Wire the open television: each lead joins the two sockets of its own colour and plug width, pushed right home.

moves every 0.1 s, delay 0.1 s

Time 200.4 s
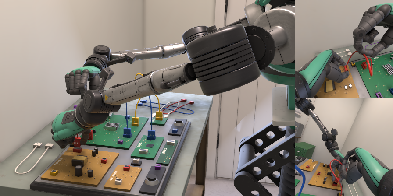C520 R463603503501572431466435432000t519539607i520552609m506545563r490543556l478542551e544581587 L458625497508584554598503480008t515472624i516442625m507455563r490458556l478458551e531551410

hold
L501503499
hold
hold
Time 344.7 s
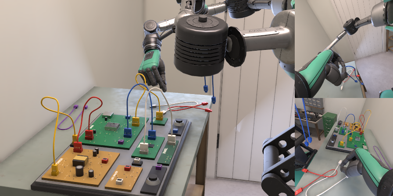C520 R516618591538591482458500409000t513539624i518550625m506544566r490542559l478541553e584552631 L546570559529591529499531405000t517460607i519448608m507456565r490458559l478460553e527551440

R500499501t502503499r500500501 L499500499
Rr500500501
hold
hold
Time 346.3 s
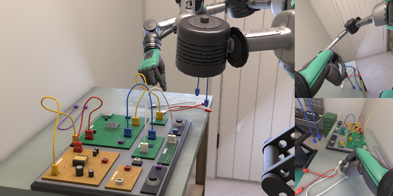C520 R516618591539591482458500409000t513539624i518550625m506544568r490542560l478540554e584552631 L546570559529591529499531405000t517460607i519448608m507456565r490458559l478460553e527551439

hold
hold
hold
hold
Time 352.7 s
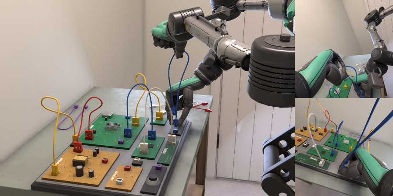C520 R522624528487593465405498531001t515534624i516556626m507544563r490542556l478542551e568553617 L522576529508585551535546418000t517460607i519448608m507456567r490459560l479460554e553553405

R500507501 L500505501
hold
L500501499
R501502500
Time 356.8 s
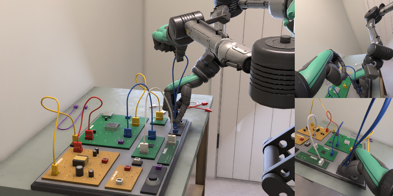C520 R522622529490592463403499525000t518539626i517553626m506544574r490540566l479539560e570550619 L522577529508585551535546418000t517460607i519448608m507456567r490459560l479460554e553553404

R502519502i500497499
R502519503t498518493i502484494m500500498r500500498l500501498
Rt500530486i505472487m500500497r500500497l501500497
Rt501537480i507465480m500500497
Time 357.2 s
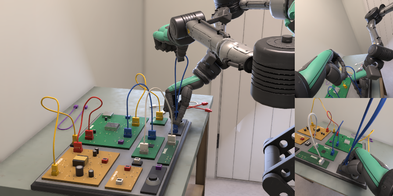C520 R522623529489592463403498525000t519540626i517551626m506544573r490540565l478539559e570551620 L522577529508585551535546418000t517460607i519448608m507456567r490459560l479460554e553553404

Rm500500497r500500497l501501497
Rt501538481m500500497r500500497l501501497
Rm500500497
Rm500500497r500500497l500500498 L498500501
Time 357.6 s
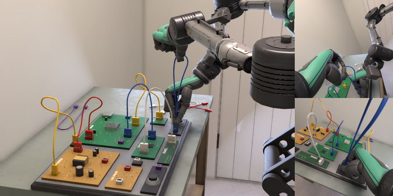C520 R522623529489592463403499525000t519540625i517550625m506544569r490540562l479540555e571551620 L522577529508585551535546418000t517460607i519448608m507456567r490459560l479460554e553553404

R500519503
R498519503m500500497r500501497l500500498
hold
Rm500500497r500501498l500501498
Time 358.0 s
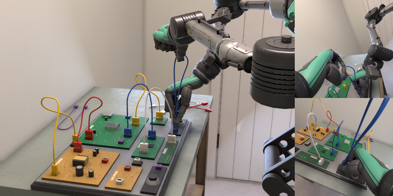C520 R522623529489592462403499525000t519540625i517550625m506544566r490541559l479540553e571551620 L523577529508585551535546418000t517460607i519448608m507456567r490459560l479460554e553553405

hold
Rm500501498r500501498
hold
Rr500501499l500501499
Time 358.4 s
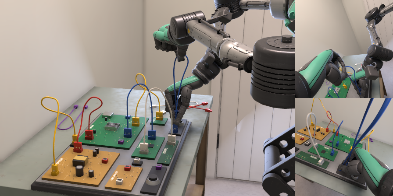C520 R522623529489592462403499525000t519540625i517550625m506544563r490541557l478541551e571551620 L523577529508585551535546418000t517460607i519448608m507456567r490459560l479460554e553553405

hold
hold
hold
hold
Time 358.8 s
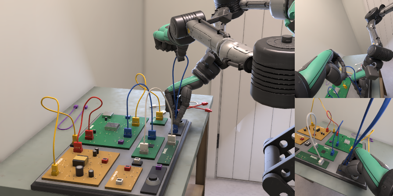C520 R522623529489592462403499525000t519540625i517550625m506545563r490542556l478542551e571551620 L523577529508585551535546418000t517460607i519448608m507456567r490459560l479460554e553553405

hold
hold
hold
R499515503t500536482i506469482r499501500e497503496
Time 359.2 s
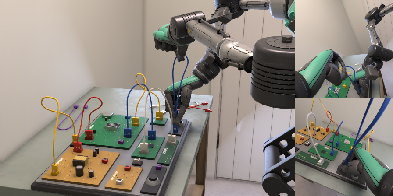C520 R522623529489592462403499525000t519540625i517550625m506545563r490542556l478542551e571551620 L523577529508585551535546418000t517460607i519448608m507456567r490459560l479460554e553553405

R499512502t499520491i503484492m500499503r500499502l501499502e497501496
R499508501t497494498i499510500m500498507r500499503l501498506e497500497
R500504501t496479499i498525500m500500508r500499506l501498505
R501500503t496476499i498528500m500500506r500499505l500499506
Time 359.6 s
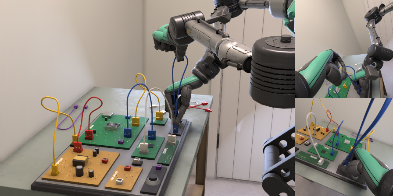C520 R522623529490593463403500525000t519539624i517551624m506543568r490541559l479540554e570550619 L522577529508585551535546418000t517460607i519448608m507456567r490459560l479460554e553553404

R502494505t495476500i498528500m500500502
R502490510500499501500t498491500i499509500m500500502r500500502l500499502 L501500503
R501490515500497500500t500499500i500500501m500500503r500500502l500500502 L502501506
R499491521500494500500t500503500i500496501r500500502l501500501 L503502509
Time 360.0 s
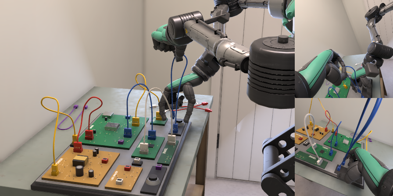C520 R522621533491593464403500524032t514515624i515580625m506544572r490541563l478539559e574548623 L522577530508585551535546418000t517460607i519448608m507456567r490459560l479460554e552553405

R497491525500492500500i500497500r500500502e523485520 L503503510e493498506
R495492525500491500500r500500502 L503502511
R495493521500491500500i500499500 L502501509
R496495515500492500500 L501502505
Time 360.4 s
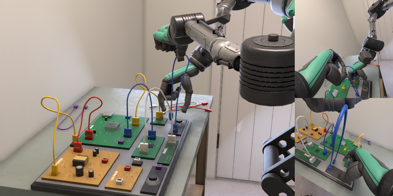C520 R521617542495593463401500513027t515518624i515576625m506544574r490540566l479539560e583543631 L523578534508585551535546418000t517460607i519448608m507456567r490459560l479460554e548553408

R497497510500495500500 L501501502
R498498505
R499500501500499500500 L500500500
R500500500
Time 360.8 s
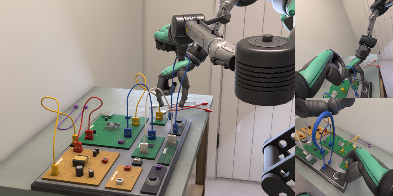C520 R520615546497593463400500506027t515518624i515576625m506544574r490540566l479539560e586541632 L523579535508585551535546418000t517460607i519448608m507456567r490459560l479460554e548554408

hold
hold
hold
R500501500
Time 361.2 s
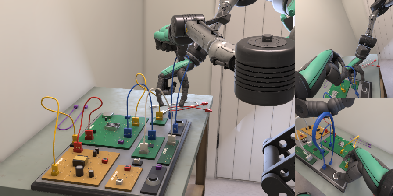C520 R520615546498593463400500506027t515518624i515576625m506544574r490540566l479539560e586541632 L523579535508585551535546418000t517460607i519448608m507456567r490459560l479460554e548554408

hold
R501501500
hold
hold
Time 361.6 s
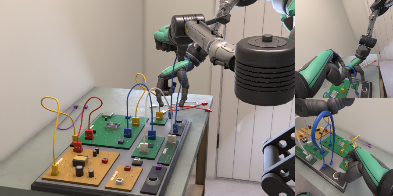C520 R520616546498593463400500506027t515518624i515576625m506544574r490540566l479539560e586541632 L523579535508585551535546418000t517460607i519448608m507456567r490459560l479460554e548554408

hold
R498505489501505500500t500504500i500495500
R497510478502511500500
R496510473502513501500t500504500i500494500e467512475
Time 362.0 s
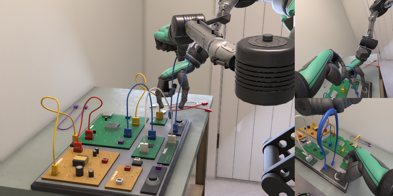C520 R519618542495593464401500513023t515520624i515572626m506544574r490540566l479539560e580544629 L523579535508586551535546418000t517460607i519448608m507456567r490459560l479460554e548554408

R496507476502512501500t500504500i500494500
R498503485501508501500i500494500
Rt500503500i500494500
Rt500503500i500494500
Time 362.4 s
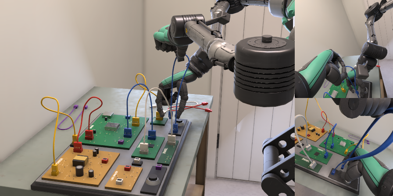C520 R518620535490594467403498525016t515524624i515566626m506544574r490540566l479539560e572547622 L523579535508585551535546418000t517460607i519448608m507456567r490459560l479460554e548554408

Rt500504500i500494500
Rt500504500i501494500
Rt500504500i501494500
Rt500504500i501494500
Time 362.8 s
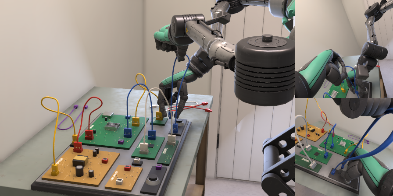C520 R518620535490594467403498525008t515528624i516559626m506544574r490540566l479539560e572547622 L523579535508585551535546418000t517460607i519448608m507456567r490459560l479460554e548554408

R500499500t500504500i501494500
R499495501t500504500i501494499 L499500499
R499489501t499500500i500496499 L498501498
R498479502t500504499i500494498m500500499r500500499 L495503496
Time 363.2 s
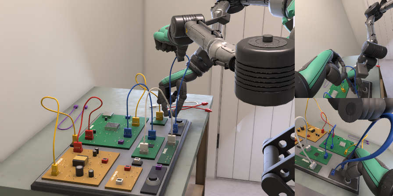C520 R518618536490594467403498525004t515530625i517554626m506544574r490540566l479539560e573546622 L523579535508585551535546418000t517460607i519448608m507456567r490459560l479460554e548554408

R497471503500501500500t501510497i501491496m500500497r500500497l500500498e505482504 L493505494
R496463503t502513496i502489496e506477503 L491506492
R495459504499501500500i502488496m500500497r500500497l501500497e509477505 L490507491
R491462508t501512497m500500497r500500497 L488508493
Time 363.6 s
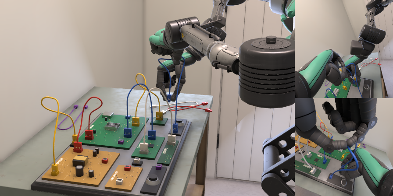C520 R516603537489593466404498526002t515532624i516554626m506544571r490540563l479539557e576537624 L519581531508585551535546418000t517460607i519448607m507456567r490459560l479460554e550554407

R486470512499501499500m500500497r500500497l501501497 L485509496
R479479517i502487495m500500497r500500497 L483510500
R474488522500501500500 L481511503
R469495526500501500500t501512497i502487495m500500497r500500497l500500498e506500505 L479511505
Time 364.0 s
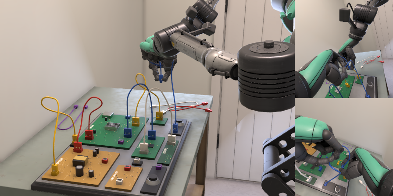C520 R508593544489593466404499528002t515531624i516553626m506544568r490540560l479540554e580534627 L512586531508585551535546418000t517460607i519448607m507456567r490459560l479460554e548557409

R467501528500501500500e503499502 L478512507
R469506527500501500500 L480511508
R473511524499501500500m500500497r499501498l500501498 L482510509
R479520519 L485508510
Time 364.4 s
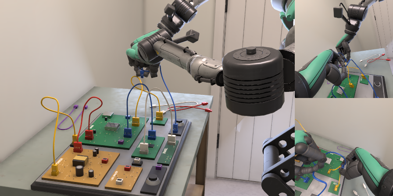C520 R495595555489593465404500529002t515531624i516553626m506544565r490540558l479540553e580535627 L503591534508585551535546418000t517460607i519448607m507456567r490459560l479460554e543560414

R484529514500501500500 L490506511
R490536509m500501499r500502499l500501499 L494505512
R494540506500501501500e494517497 L496504512
R497538504e494516496 L498503512
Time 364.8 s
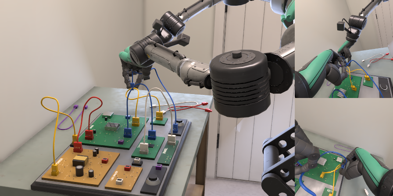C520 R489610559489593465404500529003t515531624i516553626m506545563r490542556l478542551e578542626 L500593539508585551535546418000t517460607i519448607m507456567r490459560l479460554e540562419

R498532503e495515496 L498502510
R498524501500501500500 L499501507
R499515501 L500500504
R500506500
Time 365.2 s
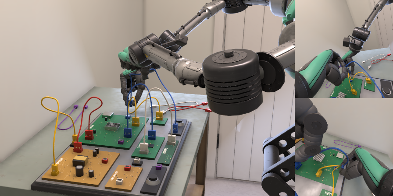C520 R488621560489593465405500530003t515531624i516553626m506545563r490543556l478542551e576547625 L499594543508585551535546418000t517460607i519448607m507456567r490459560l479460554e538562421

L500500500
R500499500
hold
hold
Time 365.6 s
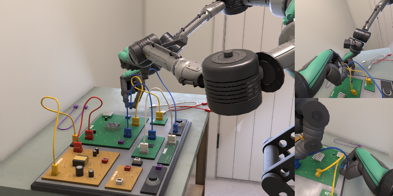C520 R488621560489593465405500531003t515531624i516553626m506545563r490543556l478542551e576548625 L499594543508585551535546418000t517460607i519448607m507456567r490459560l479460554e538562422

hold
R500499500
hold
R499499500
hold
R500499500
hold
R499500497 L499500497
R497502492 L497501492
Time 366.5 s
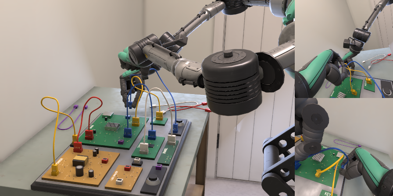C520 R488621560489593465405500531003t515531624i516553626m506545563r490543556l478542551e576548625 L499594543508585551535546418000t517460607i519448607m507456567r490459560l479460554e538562421

R496503488 L495502489
R495503487500499500500 L495502488
R496504491 L497505490
R499507495 L498507495
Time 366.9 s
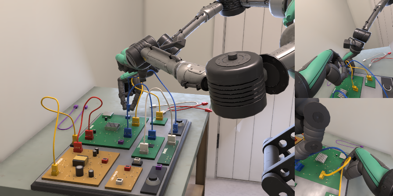C520 R486622556489593465405500530003t515531624i516553626m506545563r490543556l478542551e572549621 L497595538508585551536546419000t517460607i519448607m507456567r490459560l479460554e540563419

R500508499 L500507499
R500508501 L501506501
R501505501 L500504500
L500502500
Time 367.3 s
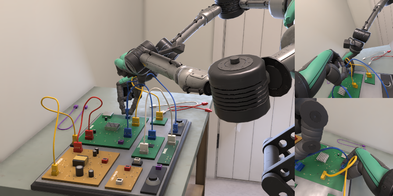C520 R486625555489593465405500530003t515531624i516552626m506545563r490543556l478542551e572551621 L497598537508585551535546418000t517460607i519448607m507456567r490459560l479460554e541565419

R501503500500500499500
hold
hold
R501505501t502521493i504480491m500500501l500500501
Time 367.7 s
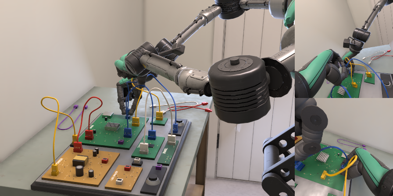C520 R486625555489593464405500530003t515531624i516552626m506545563r490543556l478542551e572551621 L497598537508585551536546419000t517460607i519448607m507456567r490459560l479460554e541565419

R501508501t503530488i506471485e498501499
R502510502t503531488e499501500 Le499497499
R502511502t504531487m500500499
R502511502l501500499
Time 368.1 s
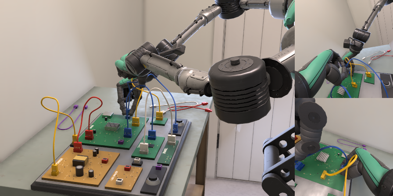C520 R486626555488593464404499530002t514530625i517551625m506545564r490543556l478542552e572551621 L497598537507585551535546419000t517460607i519448607m507456567r490459560l479460554e540564419

hold
hold
hold
R500508502500497499500
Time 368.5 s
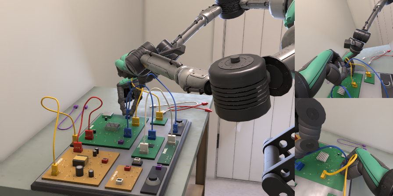C520 R486626555488593464404499530002t515531624i517551625m506545563r490543556l478542551e572551621 L497598537508585551535546419000t517460607i519448607m507456567r490459560l479460554e540564419

R499507502500496499500
R501506501501502499500
R503507500501508499500
R502509501500505499500
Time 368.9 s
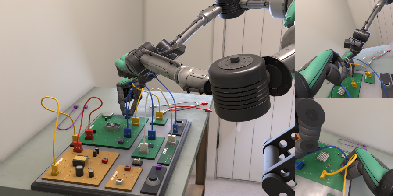C520 R486626555488593464405499532002t515531624i517551625m506545563r490543556l478542551e572551621 L497598537508585551535546419000t517460607i519448607m507456567r490459560l479460554e540564419

R501512502500499499500
R501511503501497499500
hold
hold
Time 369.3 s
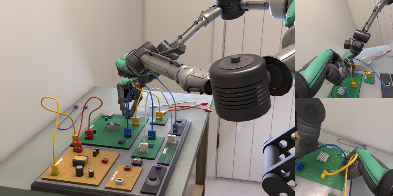C520 R486626555488593464404499530002t515531624i517551625m506545563r490543556l478542551e572552621 L498598537508585551535546419000t517460607i519448607m507456567r490459560l479460554e540564419

R501506501t502524492i504479490
R501501500t500508498i501493497
R501501500t500499500i500501500
R501500500t501499500i500501500
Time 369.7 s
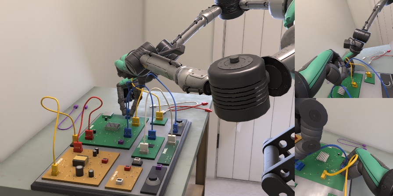C520 R486626555489593464405500530004t515530625i517552625m506545563r490543556l478542551e572551621 L497598537508585551536546419000t517460607i519448607m507456567r490459560l479460554e540564419

R502496502500499500500t501498500i500501500
R503490503500497500500t500498500i500501500
R503487503500497500500t500495499i499507499m500500502r500499501l500499501e504489504
R502487502500497500500i499511499r500497503e503489503
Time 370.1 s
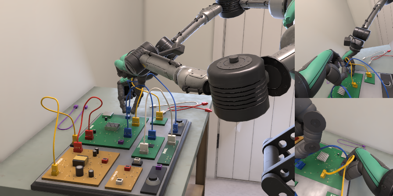C520 R487623556490593464404500527008t515527624i516555625m506545563r490543556l478542551e573549623 L497598537508585551535546418000t517460607i519448607m507456567r490459560l479460554e540564419

R501493501t500499500i499509500m500499507r500498506l501498505e502494502
Rt500502500m500499504r500499506l500499504
R500499500t500505501m500499507r500500503l501498504
Rm500500505r500500502l501498503
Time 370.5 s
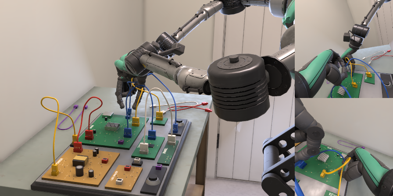C520 R487621556491593464403500525012t515526624i516564625m507544569r490540562l478540556e574547623 L497598537508585551536546418000t517460607i519448607m507456567r490459560l479460554e540564419

Rt500503500m500500505r500500502l501499503
R501500500
Rr500500502
Rr500500502l500500501
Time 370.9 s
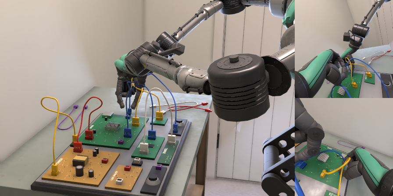C520 R487621556491593464403500525009t515529624i516564625m507544574r490540564l479539558e574547623 L497598537508585551536546419000t517460607i519448607m507456567r490459560l479460554e540564419

hold
R500500500
Rl500501501
hold
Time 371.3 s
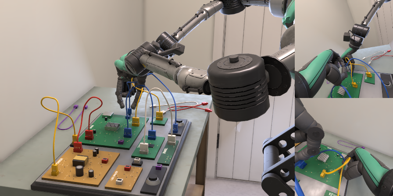C520 R487621556491593464403500525009t515530624i516564625m507544574r490540566l479539559e574547623 L497598537508585551536546419000t517460607i519448607m507456567r490459560l479460554e540564419

R501500500500497500500
R502501499500492501500
R502501499500491501500
hold
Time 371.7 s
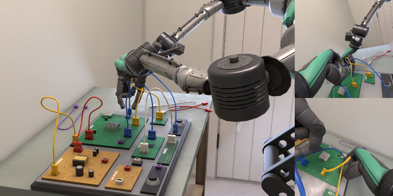C520 R488621556493593463401500517009t515529624i516564625m507544574r490540566l479539560e574547624 L497598537508585551536546418000t517460607i519448607m507456567r490459560l479460554e540564419

hold
R500500500
hold
hold
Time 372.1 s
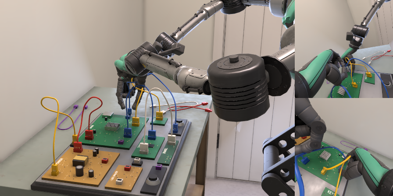C520 R488621556494593463401500516009t515529624i516564625m507544574r490540566l479539560e574547624 L497598537508585551536546419000t517460607i519448607m507456567r490459560l479460554e540564419

hold
R501501500
hold
hold
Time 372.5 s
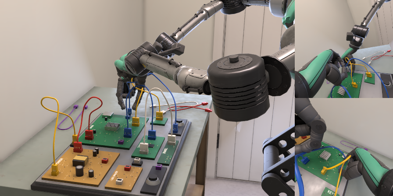C520 R488622556494593463401500516009t515529624i516564625m507544574r490540566l479539560e574547624 L497598537508585551536546418000t517460607i519448607m507456567r490459560l479460554e540564419

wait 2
R500505500500496500500t500501500i500499500
R500510500500493500500t499505500i500495500
R500508500500495500500
R500502500t500504500i501495500
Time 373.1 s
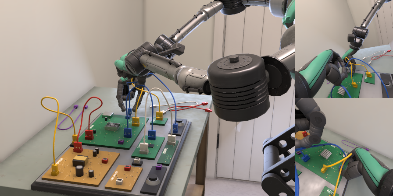C520 R488624556496593463401500510005t515532624i516561626m507544574r490540566l479539560e574548623 L497598537508585551536546418000t517460607i519448607m507456567r490459560l479460554e540564419

Rt500504500i500495500
Rt501500500i500499500
Rt501505498i501495498r500500499l500500499
R500499500500501500500t501509497i502491496m500500497r500500497l500500497
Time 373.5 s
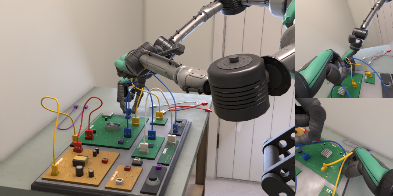C520 R488624556496593463400500510003t515533625i516559626m507544574r490540566l479539560e574548623 L497598537508585551536546419000t517460607i519448607m507456567r490459560l479460554e540564419

R500497500500505500500t501512496i502489496l501500497 L499498500
R501496500500509500500m500500497r500500497 L498497499
R499497499500513500500m500500497r500500497l501501498e498503498 L498496499
R497498498500515500500m500500497l500500498 L498497500
